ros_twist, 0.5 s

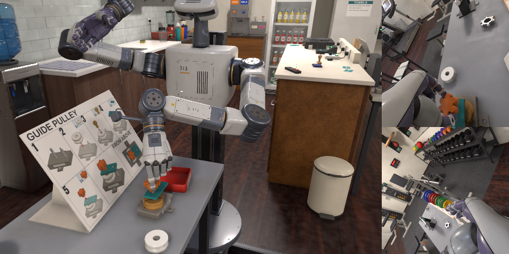R 537 -161 485, 76 62 -20, 52 -77 -38, 96, tips 15 -12 123, 21 106 124, 4 106 125, -13 107 122, -28 104 102. L 651 54 97, 0 0 -100, -86 -50 0, 19, tips 15 -24 124, 15 -70 125, 7 -45 62, -10 -43 56, -22 -42 51. Camera 1271 385 553, -87 -31 -39, -33 94 0

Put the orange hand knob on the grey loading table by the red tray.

right_twist: {linear: {x: 0.000, y: 0.000, z: 0.000}, angular: {x: 0.00, y: 0.00, z: 0.00}}
right_gripper: {position: 0.096}
right_thumb: {thumb_x: 0.000, thumb_y: 0.000, thumb_z: 0.000}
right_index: {index_x: 0.000, index_y: 0.000, index_z: 0.000}
right_middle: {middle_x: 0.000, middle_y: 0.000, middle_z: 0.000}
right_ring: {ring_x: 0.000, ring_y: 0.000, ring_z: 0.000}
right_little: {little_x: 0.000, little_y: 0.000, little_z: 0.000}
left_twist: {linear: {x: -0.022, y: 0.039, z: 0.036}, angular: {x: 0.00, y: 0.00, z: -0.37}}
left_gripper: {position: 0.004}
left_thumb: {thumb_x: 0.000, thumb_y: 0.000, thumb_z: 0.000}
left_index: {index_x: 0.000, index_y: 0.000, index_z: 0.000}
left_middle: {middle_x: 0.000, middle_y: 0.000, middle_z: 0.000}
left_ring: {ring_x: 0.000, ring_y: 0.000, ring_z: 0.000}
left_little: {little_x: 0.000, little_y: 0.000, little_z: 0.000}
